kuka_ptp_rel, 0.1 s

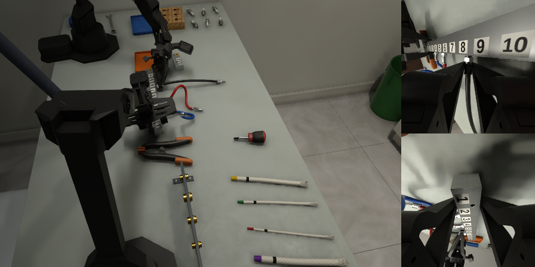R joints 73 16 115 -13 24 -1, 212 -41 22, 22 38 -90, -98 12 -18, 30. L joints 38 15 127 75 45 -41, 268 127 26, -20 -71 -67, 23 63 -74, 11. Camera 151 -651 672, 20 62 -76, 95 -32 0

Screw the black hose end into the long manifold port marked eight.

R: GRIP(25.7)
L: PTP_REL {A1 -0.16, A2 0.02, A3 0.07, A4 0.35, A5 0.08, A6 -0.29}
L: GRIP(25.1)
